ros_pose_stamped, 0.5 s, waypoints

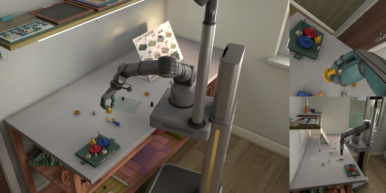R 402 193 137, -1 -1 -100, 66 75 -1, 10, tips 13 28 104, 21 50 105, 5 52 105. Base. Camera -271 1338 1110, 31 -76 -57, -92 -38 0
pose: {position: {x: 0.4023, y: 0.1931, z: 0.1366}, orientation: {x: -0.352, y: -0.936, z: 0.007, w: 0.002}}
gripper: {position: 0.0104}
thumb: {thumb_x: 0.0126, thumb_y: 0.0279, thumb_z: 0.1044}
index: {index_x: 0.0207, index_y: 0.0498, index_z: 0.1054}
middle: {middle_x: 0.0054, middle_y: 0.0520, middle_z: 0.1053}
base: {forward: 0.0000, left: 0.0000, turn_left: 0.000}

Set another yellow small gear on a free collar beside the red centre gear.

pose: {position: {x: 0.3931, y: 0.4050, z: 0.1320}, orientation: {x: -0.351, y: -0.936, z: 0.004, w: 0.002}}
gripper: {position: 0.0000}
thumb: {thumb_x: 0.0143, thumb_y: 0.0387, thumb_z: 0.1013}
index: {index_x: 0.0193, index_y: 0.0439, index_z: 0.1034}
middle: {middle_x: 0.0052, middle_y: 0.0473, middle_z: 0.1039}
base: {forward: 0.0001, left: 0.0000, turn_left: 0.000}
